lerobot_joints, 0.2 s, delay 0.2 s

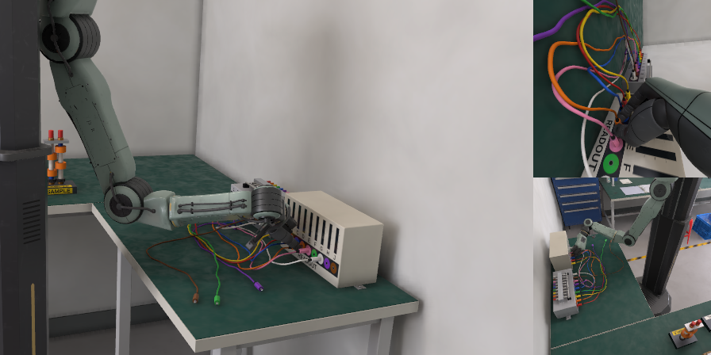R joints 66 17 85 58 -91 -134, 481 -421 52, 65 -34 -68, 50 86 4, 0, tips 20 44 148, 22 69 150, 8 54 76, -13 52 68. Torso joints 640. Base. Camera -918 -1265 663, 80 54 -26, 58 -81 8
{"j1.pos": 66.0, "j2.pos": 17.5, "j3.pos": 85.4, "j4.pos": 58.0, "j5.pos": -90.6, "j6.pos": -134.1, "grip.pos": 0, "thumb_x.pos": 20.2, "thumb_y.pos": 44.5, "thumb_z.pos": 147.5, "index_x.pos": 21.7, "index_y.pos": 68.9, "index_z.pos": 150.4, "middle_x.pos": 8.4, "middle_y.pos": 53.7, "middle_z.pos": 75.7, "ring_x.pos": -13.5, "ring_y.pos": 51.7, "ring_z.pos": 67.6, "t1.pos": 639.5, "forward.pos": 0.0, "left.pos": 0.0, "turn_left.pos": 0.0}

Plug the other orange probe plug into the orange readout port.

{"j1.pos": 65.4, "j2.pos": 19.3, "j3.pos": 82.7, "j4.pos": 57.8, "j5.pos": -89.1, "j6.pos": -134.6, "grip.pos": 0, "thumb_x.pos": 23.7, "thumb_y.pos": 74.4, "thumb_z.pos": 133.9, "index_x.pos": 27.7, "index_y.pos": 36.4, "index_z.pos": 135.2, "middle_x.pos": 8.4, "middle_y.pos": 53.7, "middle_z.pos": 75.8, "ring_x.pos": -13.5, "ring_y.pos": 51.7, "ring_z.pos": 67.7, "t1.pos": 639.5, "forward.pos": 0.0, "left.pos": 0.0, "turn_left.pos": 0.0}
